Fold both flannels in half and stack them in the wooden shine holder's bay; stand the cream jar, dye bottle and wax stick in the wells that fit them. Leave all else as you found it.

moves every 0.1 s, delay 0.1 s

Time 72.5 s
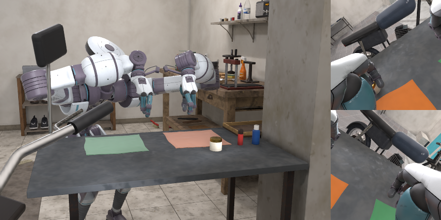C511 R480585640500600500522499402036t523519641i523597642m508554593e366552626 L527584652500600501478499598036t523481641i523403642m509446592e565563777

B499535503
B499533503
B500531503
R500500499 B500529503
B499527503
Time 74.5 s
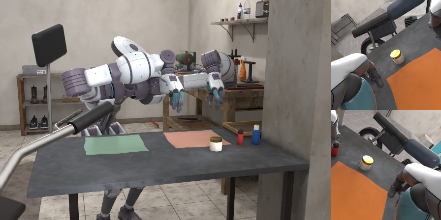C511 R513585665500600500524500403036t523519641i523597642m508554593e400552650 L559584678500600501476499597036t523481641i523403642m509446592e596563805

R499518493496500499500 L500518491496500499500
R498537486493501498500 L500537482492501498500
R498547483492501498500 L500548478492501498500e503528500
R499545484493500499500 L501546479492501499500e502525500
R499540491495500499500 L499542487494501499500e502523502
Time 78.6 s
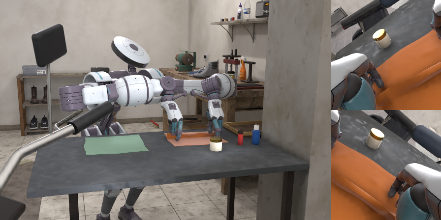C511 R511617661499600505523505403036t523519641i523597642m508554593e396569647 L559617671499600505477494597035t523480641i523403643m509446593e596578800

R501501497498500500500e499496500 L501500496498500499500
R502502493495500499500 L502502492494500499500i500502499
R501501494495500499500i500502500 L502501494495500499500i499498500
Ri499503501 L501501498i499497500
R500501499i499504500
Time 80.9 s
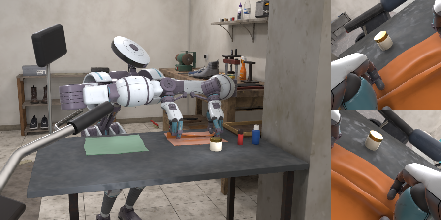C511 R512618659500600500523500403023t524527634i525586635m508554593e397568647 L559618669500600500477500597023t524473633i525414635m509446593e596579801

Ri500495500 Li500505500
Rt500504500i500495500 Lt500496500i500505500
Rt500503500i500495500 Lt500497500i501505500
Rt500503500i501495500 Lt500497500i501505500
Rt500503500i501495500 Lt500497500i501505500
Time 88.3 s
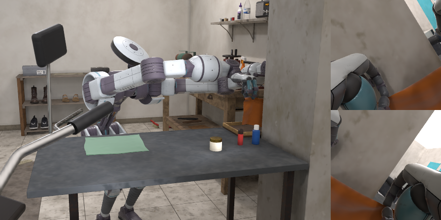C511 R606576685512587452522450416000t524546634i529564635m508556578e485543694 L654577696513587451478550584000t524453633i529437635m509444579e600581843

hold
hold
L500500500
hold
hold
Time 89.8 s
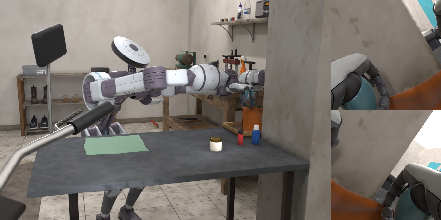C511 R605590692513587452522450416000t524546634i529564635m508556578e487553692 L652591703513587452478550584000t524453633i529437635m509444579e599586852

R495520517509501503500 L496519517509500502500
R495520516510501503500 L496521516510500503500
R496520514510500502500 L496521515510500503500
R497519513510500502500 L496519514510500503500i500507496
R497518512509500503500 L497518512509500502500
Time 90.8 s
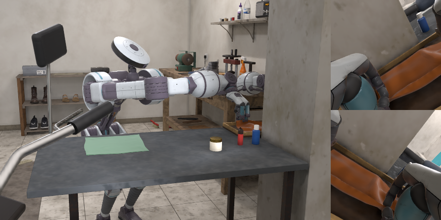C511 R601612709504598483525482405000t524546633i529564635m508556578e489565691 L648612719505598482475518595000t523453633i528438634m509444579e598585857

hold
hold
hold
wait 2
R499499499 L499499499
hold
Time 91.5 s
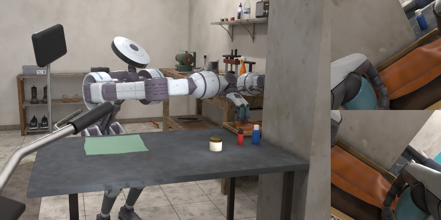C511 R601612709504598483525482405000t524546633i529564635m508556578e489565691 L648613720504598483475518595000t523453633i528438634m509444579e598585857

hold
hold
hold
R499499501t501507497i501493496 Lt501493497i501506497
R499498501t501502498i500500498m500499504 L500499501t501498498i500499499m500500502
R499498501t500494500i498511500m500498509 L499498502t501508501i498487501m500501509
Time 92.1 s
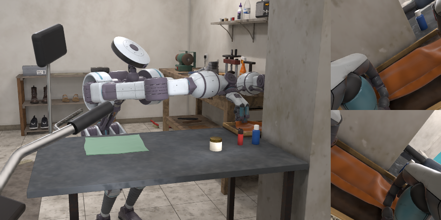C511 R600612709504598483525482405000t524546633i529564635m508555578e489565691 L648612719504598483475518595000t523453634i528438634m509444579e598585856

R500498502t500488501i497518500m500499509 L499497502t501513500i498481501m500503510
R500498502t500488502i497517501m500500508 Lt501513502i498483501m500501510
R500498501t500492500i499509500m500501507e499493501 L500498501t500508500i499490500m500500507
Rt500498499e499492501 L500499501
Lt500501499
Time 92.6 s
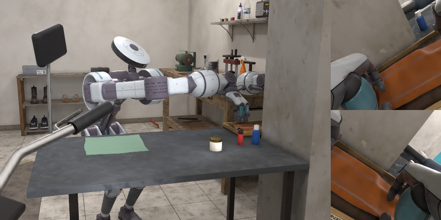C511 R600611709504598483525482405014t524534634i526583635m508554591e489563691 L648611720504598483475518595013t524466634i526418635m509446592e598585857

hold
hold
R500498501507500502500t500498500i499502500 L499498501506500501500t500502500i500498500
R500496502513500503500t500494500i499505500e497497497 L497496502513500503500t500505500i499495500
R499495500515500504500t500491500i499508500e495490497 L496494501516500504500t500508500i499492500
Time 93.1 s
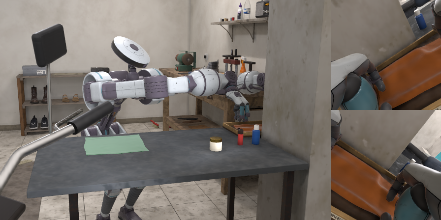C511 R600610710502599489525489404016t524533633i526583635m508555593e488563691 L647611721503599488475512596015t524467633i526417635m509446593e598584856

R499495500515500504500t499489504i498510504e495486498 L497495501516500504500t499510503i498490503
R500494501515500503500t497491507i498509507e495486498 L498495502515500504500t497509506i498491507
R501495502515499503500i498506506e497493498 L497495502515500503500i498493507
R500496502515499504500i499503503e497498498 L497496501515500503500t499503503i499497504
R499499501514500504500t500499502e498497499 L497499501515500503500t500502502
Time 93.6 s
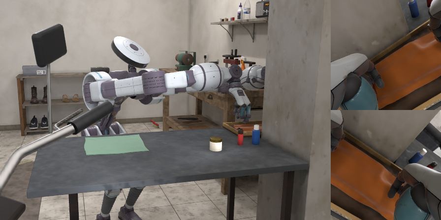C511 R599608712494598519525520405035t521520640i523596642m508555593e486557690 L645608723495598518475481595035t522480639i523403642m509446593e600578839

R500504500509500502500 L499504501510499502500
R500510500t501499501 L500509501
R500510501t501500500 L500510501501500500500t501500501
R501506500 L500507500
R500505499 L499505499
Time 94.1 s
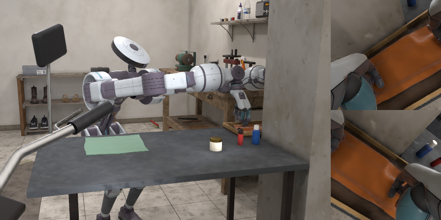C511 R599611713493596527525528407036t523519641i523597642m508555593e486558689 L644611724493596527475473593036t523481641i523403642m509446593e600577835

R500505500 L499505499
L500503500e500497502
R500501500
hold
hold
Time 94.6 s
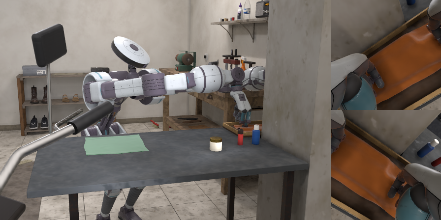C511 R599612713493596526525527407036t523520641i523597642m508555593e486559689 L644613724493596527475473593035t523480641i523403642m509446593e600577835

hold
R500502500 L500502500
R500503500 L500503500
hold
L500502500
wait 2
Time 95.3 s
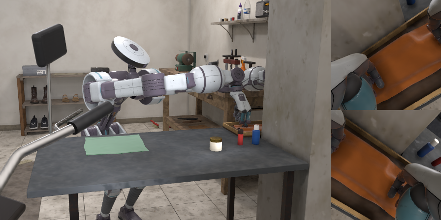C511 R599613713493596526525527407036t523520641i523597642m508555593e486559689 L644613724493596526475473593035t523480641i523404642m509446593e600577836

R500501502i500500501 L499502504
R499501504 L499502507
R499502505i500501501 L499502508i500499501
R499502505 L499502508
R499502505 L498502508
R499502506 L498502508
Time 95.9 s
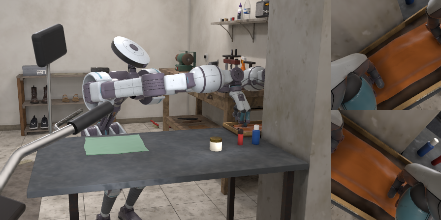C511 R599613714493596526525527407036t523520641i523597642m508555593e486559689 L644613727493596526475473593035t523480641i523403642m509446593e600578839

R500502506 L499503508i500499500
R500503505 L499503508
R499503505 L499503508
R499503505 L499502508
hold
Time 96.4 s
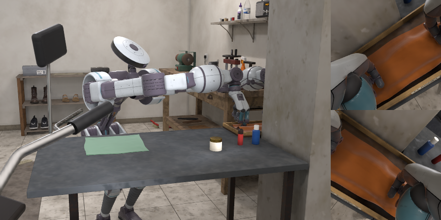C511 R598613717493596526525527407036t523520641i523597642m508555593e486559689 L642613730494596526475473593036t523480641i523403642m509446593e600578843

hold
hold
R500496501 L500496501
R500487501 L500487501i499499501
R500474501497500499500 L500473501497500499500
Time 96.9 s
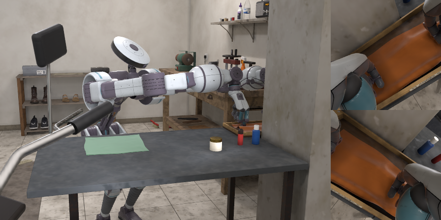C511 R598612717493596526525527407036t523520641i523597643m508555593e486559689 L642612732493596526475473593036t523480641i523403642m509446593e600578844

R499462501493500498500 L500462501493500498500i500501500e499489507
R499456503491500498500 L499457503491500498500e498488512
R497457502491500498500i500499499 L496457502491500498500
R485462495 L485462494
R470466486 L471465485498500500500
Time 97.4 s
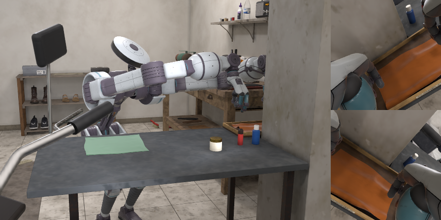C511 R597592718496599514526514404036t523520641i523597642m508555593e486547693 L641592732496599514475486596036t523480641i523403643m509446593e599573848

R457474478500501500500 L458474478
R452483477499500500500 L453482477e500492491
R450492478 L452492478499500500500e500493492
R450498479500500501500 L452498478e500495492
R449501477500501501500 L451501477499500500500
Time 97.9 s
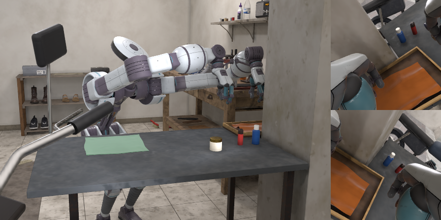C511 R574582707497599512526512404036t523520641i523596642m508555593e467539679 L618582721497599512474487596036t523480641i523403643m509446593e599569843

R449502477499500501500 L450501477499501500500
R449501477499500501500 L450501477
R449500477 L451500477499500500500e500496480
R448501477500500501500 L451501477498500500500e500495480
R448501478499500501500e449503480 L451501477e500495479
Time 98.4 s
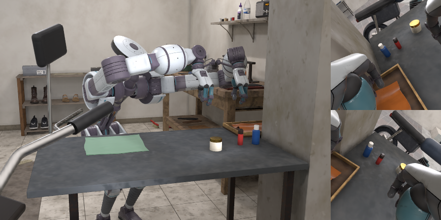C511 R547582695498599510525510404036t523520641i523596642m508555593e443539664 L592582708498599510475489596036t523480641i523403643m509446593e600568834

R449502478499501501500e449504483 L451502478e498494474
R450499477e447502485 L451499477499500501500e498492472
R449501478500500500500e446506487 L450500477e497494470
R449501478499500500500 L450500477499501500500e496495467
R449500478 L450500477498501500500e495494468
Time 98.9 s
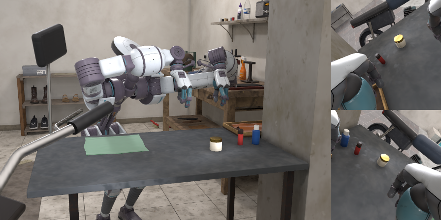C511 R520582683499600508525508403036t523520641i523596642m508555593e415541654 L566583696498600509475491596036t523480641i523403643m509446593e599564820

R449500478 L451501477e493491466
R450500478499500501500 L451500477499500500500
R450501477 L450500477499500500500
R450500477499501501500 L450501477
R449500478e443512506 L451501477498501500500e486491461
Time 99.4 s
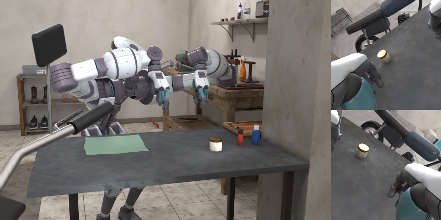C511 R493583671499600506525506403036t523520641i523596642m508555593e385547652 L539583683498600506475493597036t523480641i523403643m509446593e595560801

R450500479499500500500e442512510 L451500478e484489462
R450500479499500500500e441514513 L451500478498500500500e481489462
R449500478499500500500 L450500477
R449500478 L451500477499500500500
R450501478499501500500 L451501477499501499500e475490460
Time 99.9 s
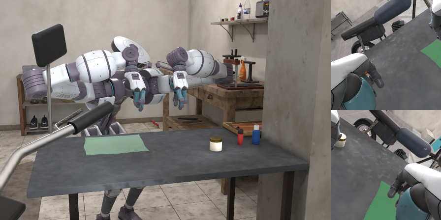C511 R466583660499600504524504403036t523520641i523596642m508555593e354555657 L513583671499600504476496597035t523480641i523403643m509446593e585555780

R450501478 L451501477e474490462
R450500478498500500500 L450500477498500500500e471492461
R450500478 L450500477498500500500e469493462
R450500478499501500500 L451500477498500500500e467491464
R450500478499501500500 L451500477e467492466
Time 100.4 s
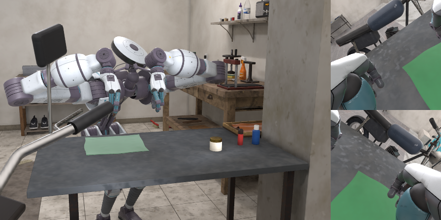C511 R440583648500600502524502403036t523520641i523596642m508555593e327566670 L487583658500600503476497597035t523480641i523403643m509446593e570551758

R449501478 L450501478498501500500e465494467
R453501480498500500500 L454501479
R470500487 L471500487
L490500496
hold
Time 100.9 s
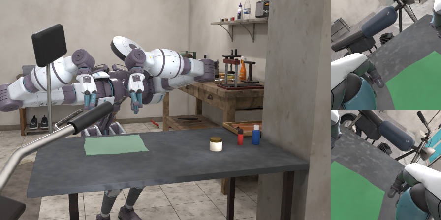C511 R418583638500600500523500403036t523520641i523596642m508555593e309575685 L465583649500600501477499597035t523480641i523403643m509446593e553547742

R503499501 L503500500499500500500
hold
hold
hold
hold
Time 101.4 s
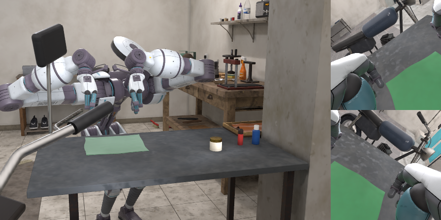C511 R418583638500600500523500403036t523520641i523596642m508555593e309575685 L466583649500600500477500597035t523480641i523403643m509446593e553547742

R500500501 L500500501
hold
R499500500
hold
hold
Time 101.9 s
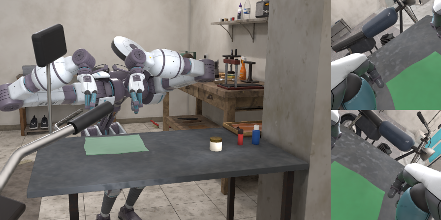C511 R418583639500600500523500403036t523520641i523596642m508555593e309575686 L466583649500600500477500597035t523480641i523403643m509446593e553547742

R502519494496500499500 L502518493496500499500
R503538488493500498500 L503537487492500499500
R503548485492501498500 L503548484491500498500e507527497
R503546487492501498500 L503546486492500498500e506524498
R502542492494500498500 L502541492495500499500e504521498
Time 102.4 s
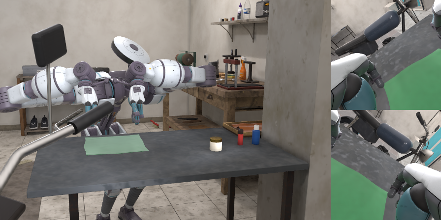C511 R420598633502600491522491403036t523520641i523596642m508555593e305579690 L467598643503599490477510597036t523480641i523403643m509446593e555555741

R500537497 L501536497497500500500e504519499
R500530499 L501529499
R500523500 L500523500
R500515500 L500515500
R500509500 L500509500
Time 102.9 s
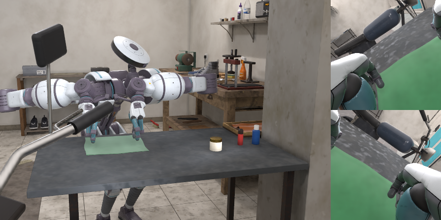C511 R420614632503599487523487403036t523520641i523596642m508555593e301581694 L468614642503599486477514596036t523480641i523403643m509446593e556564740

R500507500 L500506500
R500507500 L500506500
L500504500
hold
Lt500501500
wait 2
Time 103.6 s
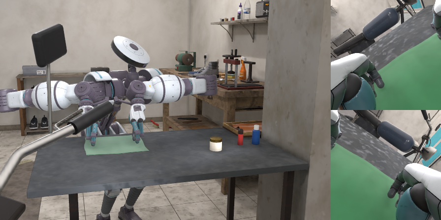C511 R420616632503599487522487403035t523520640i523596642m508555593e301581695 L467617642503599487477514596035t523480640i523403643m509446593e557567740

R501503497t501499501 L501502496t500502501
R501503494 L502502493
R502504491t501499501 L502503491
R502504490499500500500 L502503491
R502504490t500501500 L502503490e499498499
R502505490 L503504490t500499500
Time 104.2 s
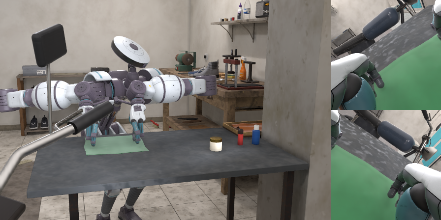C511 R421616630503599487523487403038t523517641i523596642m508555593e302581693 L468616640503599487477513596037t523482641i523403643m509446593e556567739

R502505489t500502500 L503504490
R502504489500500500500 L503503490500500500500
R501504492505500501500t500502500 L502503492505500501500t499499500
R500503495510500502500 L501502495510500502500t499499500
R499502501512500503500 L500502501513500503500
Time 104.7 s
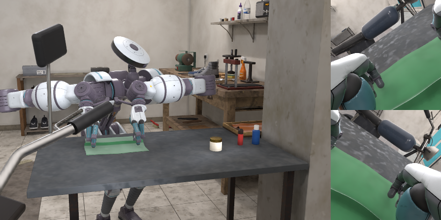C511 R421616626502600491523490403037t523519641i523596642m508555593e304581691 L469617636502599490477510597037t523481641i523403643m509446593e554566738

R499501506512500503500 L498501506513500503500
R499500508508500502500 L498500507508500502500
R499502505 L498501506e499496500
R499503505i500499501 L499502506
R498503507i500498501 L499502507
